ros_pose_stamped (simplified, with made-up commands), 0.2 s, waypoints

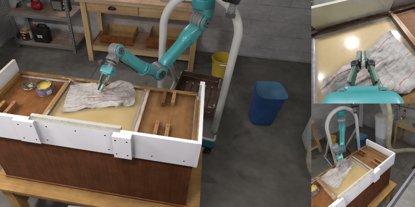R 1011 -410 1095, 76 -13 -64, -16 -99 1, 7. Camera 2028 219 2016, -72 -22 -66, -31 95 2
pose: {position: {x: 1.0114, y: -0.4100, z: 1.0955}, orientation: {x: 0.902, y: -0.071, z: 0.425, w: 0.039}}
gripper: {position: 0.0073}

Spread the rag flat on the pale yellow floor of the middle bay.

pose: {position: {x: 0.9840, y: -0.3646, z: 1.1079}, orientation: {x: 0.912, y: -0.050, z: 0.406, w: 0.022}}
gripper: {position: 0.0087}
